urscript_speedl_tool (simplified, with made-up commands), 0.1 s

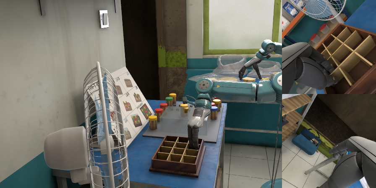R 680 431 1720, 5 100 -3, -91 6 41, 96, tips 15 -12 123, 21 106 124, 4 106 125. L 171 476 929, -4 99 -10, 42 11 90, 1, tips 15 -39 125, 21 -56 126, 4 -55 126. Base. Camera 1300, -2 28 96, 100 6 0

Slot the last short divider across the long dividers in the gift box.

right: speedl(in_tool([0.000, 0.000, 0.000, 0.00, 0.00, 0.00]), a=5)
right: rq_move(0)
right: set_thumb([0.000, 0.000, 0.000])
right: set_index([0.000, 0.000, 0.000])
right: set_middle([0.000, 0.000, 0.000])
left: speedl(in_tool([-0.001, -0.003, -0.006, 0.00, 0.00, 0.00]), a=5)
left: rq_move(242)
left: set_thumb([0.000, 0.012, 0.001])
left: set_index([0.000, -0.014, 0.000])
left: set_middle([-0.001, -0.009, 0.000])
set_base([0.000, 0.000, 0.00])
